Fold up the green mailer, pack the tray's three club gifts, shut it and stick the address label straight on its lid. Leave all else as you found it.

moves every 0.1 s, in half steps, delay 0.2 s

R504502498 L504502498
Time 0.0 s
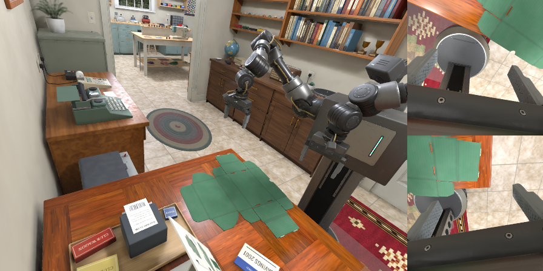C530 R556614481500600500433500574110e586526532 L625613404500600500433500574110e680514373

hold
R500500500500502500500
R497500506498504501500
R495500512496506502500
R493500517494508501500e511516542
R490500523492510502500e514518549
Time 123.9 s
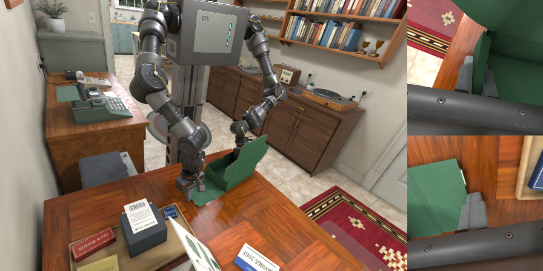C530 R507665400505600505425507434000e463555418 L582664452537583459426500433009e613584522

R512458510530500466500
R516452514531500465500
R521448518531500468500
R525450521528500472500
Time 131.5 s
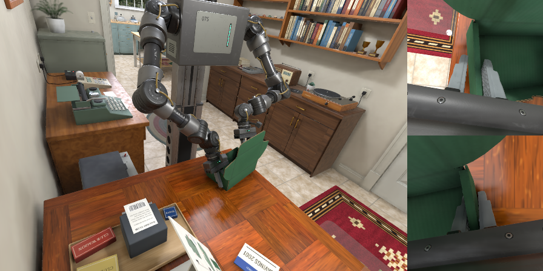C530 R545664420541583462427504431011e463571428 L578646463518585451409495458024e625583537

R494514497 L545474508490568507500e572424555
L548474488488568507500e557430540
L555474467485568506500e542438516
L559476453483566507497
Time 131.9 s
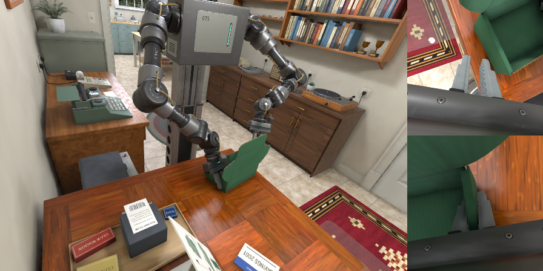C530 R543664417538583458425501434010e463571428 L590639469486583446401491512016e649561549

R495514498496498500500 L562474447479566507497
L557474445476560506500
L534478444478548505500
L502486444482536505500
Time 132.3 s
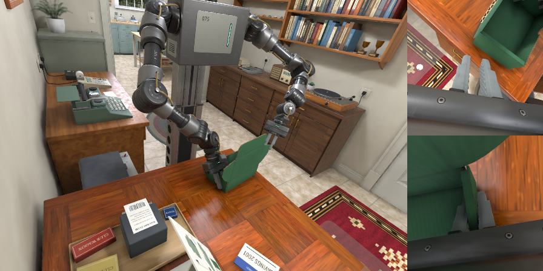C530 R543664417537583458425500434010e463571428 L601634461460575448415491553013e653554548

L471496450488520504500
L454502461496506502517
L458504488498500501500
L470502511496498505535
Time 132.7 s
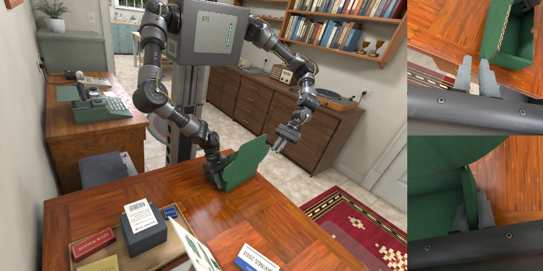C530 R543664417537583458425500434010e463571428 L603631450443567452433497574013e651553538

L476502519493498508500
L475500513489500510532
L469498501489500513500e493516513
L460498494489500513504
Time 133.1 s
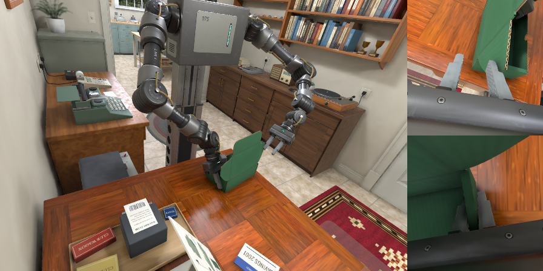C530 R543664418538583459426501433010e463570427 L595631451441562449433498574051e649557540

L454500486489500513500
L451500480490500512494
L454500477493500508500
L455498474497500504490
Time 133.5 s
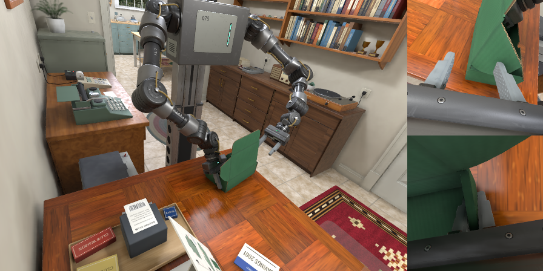C530 R543664418539583459426502433010e462570428 L589631450437554445433498574062e647560541

L445500468497500499500
L436502464496500497494
L456502471
L486502482499498498490
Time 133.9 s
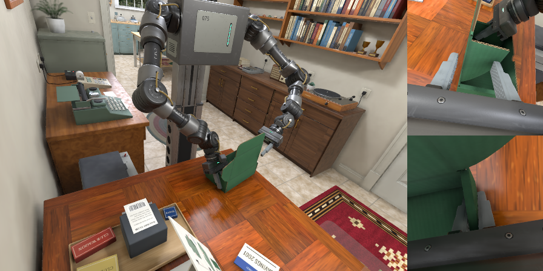C530 R543664417538583458425500434010e463570428 L577631445435550443434499575046e641566535

L505502488500498500484
L512502489501500502476
L513500486
L511500487500500500491
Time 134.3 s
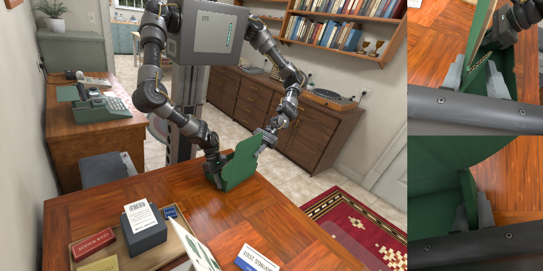C530 R543664417538583458425500433009e463570428 L574631441436550442433500574025e640567533

L507500492500500500493
L503500496502500499495
L501500497502498499495
L501502497500498500495
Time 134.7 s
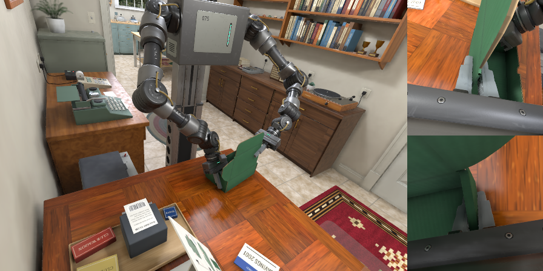C530 R543664418538583459426500433009e463570428 L575631439435550442434500575009e640566532

L502504499
L502506499
hold
hold
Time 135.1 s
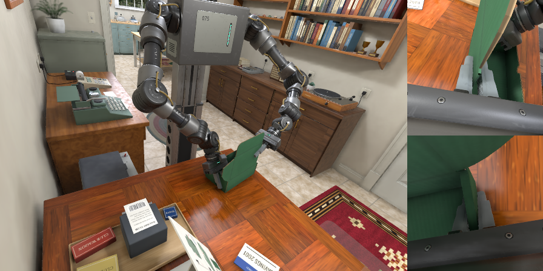C530 R543664418538583459426500433009e463570428 L576631439435549443434500575009e640566532

L501504497
hold
R494512497497500499515
R488500502
R481484510e483490489
R471454527e467480481
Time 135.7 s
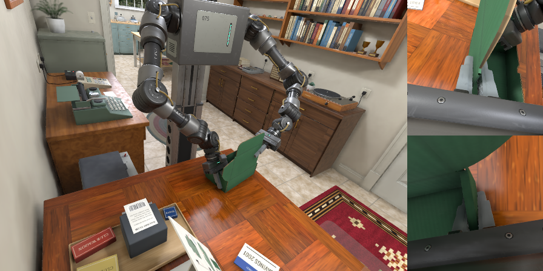C530 R543664418538583459426500433010e462570427 L576632440434549442434500575009e640567532

R462424536497498499503e451470476
R452414530501488506500e444458471
R446418513503474514507e446446465
R444432484504458520500e454430461
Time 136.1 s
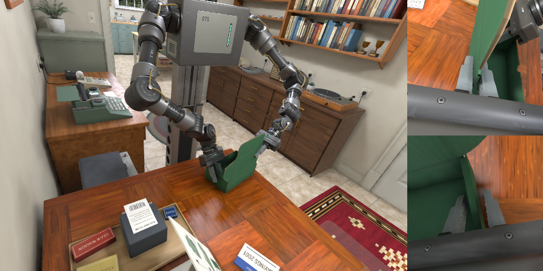C530 R538655422538582458426500433027e456566424 L576632439435549442433500575008e640567532

R445448464507446526507 Le503492494
R444458453508442528500
R443460451510438527506
R439460449509438522500
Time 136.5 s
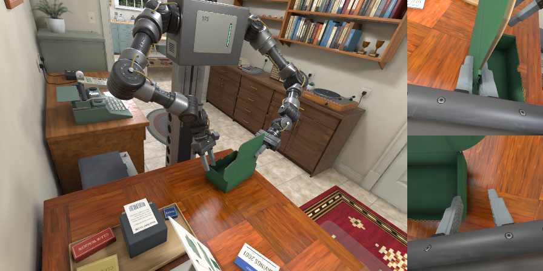C530 R526640421537588471448493415041e445552416 L576632439435549442433500574008e640566532

R433460442510440519504
R426466437507448517500
R421472431501456515500e465446494
R417480428499468514500e473456496
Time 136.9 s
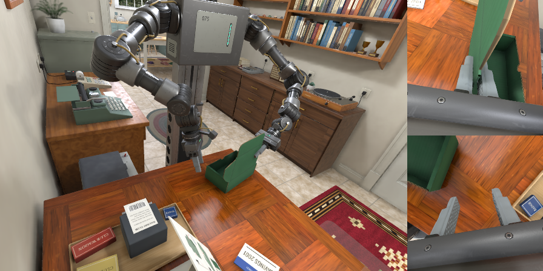C530 R513631410530595491490494401051e437537412 L576632439435549442433500574008e640566532

R418484426496476514500e470462500
R416486427494478514500
R419488428494478514503
R416488427494478514500
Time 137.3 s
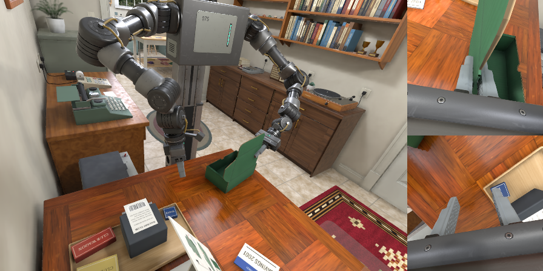C530 R496627395522598498517494402051e430527411 L576632439435549442433500574008e640566532

R418488426496478514504
R416486427496480514500
R419486428496480514500e502478499
R417486428496478514500e509480495
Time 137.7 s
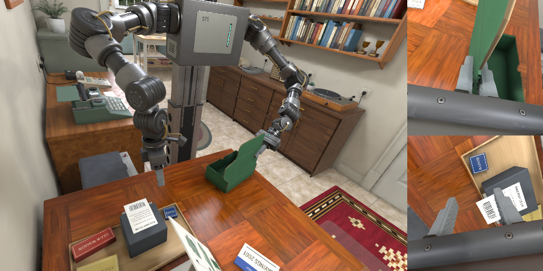C530 R476623378512599497535493407056e426522411 L576632439435549442433500574008e640566532

R419486428496478514500e515486494
R419488428497478515500e526494493
R419488428497478515503e534498491
R418488426499478514500e545512492
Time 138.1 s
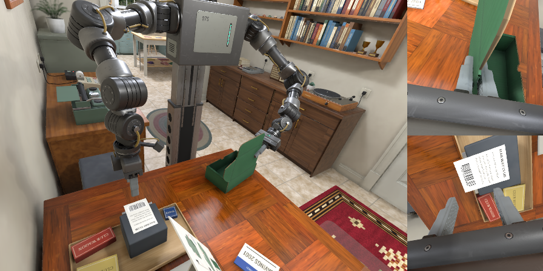C530 R460621365504600496548495413056e428519411 L576632439435549442433500574008e640566532

R425488431498480513500e552528491
R453492457498488510500
R484498486
hold
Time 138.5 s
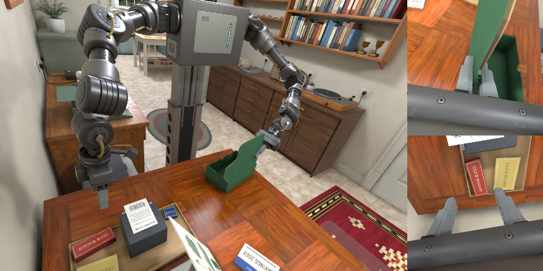C530 R441618349494600495563500422059e438522409 L576632439435549442433500574008e640566532

hold
hold
hold
hold
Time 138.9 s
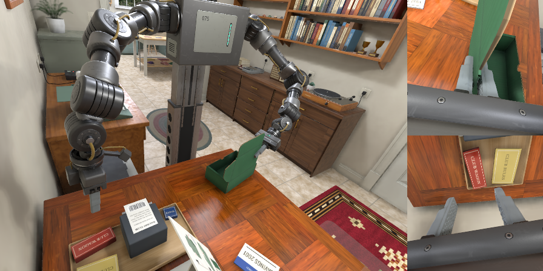C530 R441618348493600495563500423059e439522409 L576632439435549442433500574008e640566532

hold
hold
R502500499
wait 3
R496498502 L499502498 B500500501
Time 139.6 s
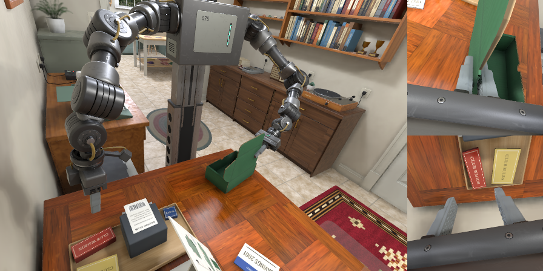C530 R441618348493600495563500423059e439523408 L576632439435549442433500574008e640566532

R494498501 L496502497 B500500503
R492500502500502500500 L495502496502500499500 B500500507
R488502504 L494502497502502499500 B500500510
R482500505500502500500 L493502495 B500500513
R474498507500504500500 L489502492500504500500 B500500516
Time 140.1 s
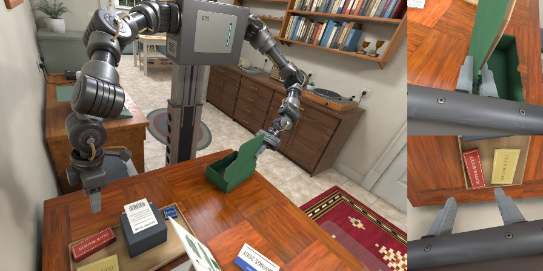C530 R442618348493600495564500423059e440522408 L576632439436550442433500574008e640566533

R469498510500504500500 L485502490500504500500 B500500518
R462500513500506500500 L480502488500506500500 B500500520
R455500513500508500500 L474502484500508500500 B500500521
R448500514500508500500 L473502483502508499500 B500500523
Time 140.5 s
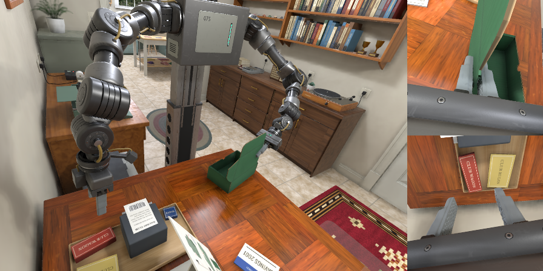C530 R445618347493600494565500424059e441521406 L578632441437550440431500573008e639566535

R445500516500508500500 L471502479502508499500 B500500523
R441498517500508500500 L471502479500508500500 B500500523
R440498518500508500500 L468502478500508500500 B500500522
R439500517500508500500 L468502478502508499500 B500500521
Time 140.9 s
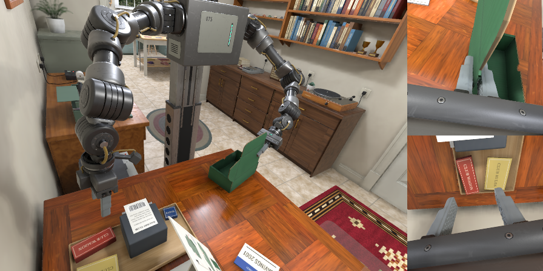C530 R448618346493600494566500425059e439520403 L579632442437550440431500572008e636567538

R440500516500508500500 L471502479502508499500 B500500520
R445500516500508500500 L471502479500508500500 B500500518
R449500515500508500500 L474502480500508500500 B500500515
R451500514502508499500 L475502482500506500500 B500500512
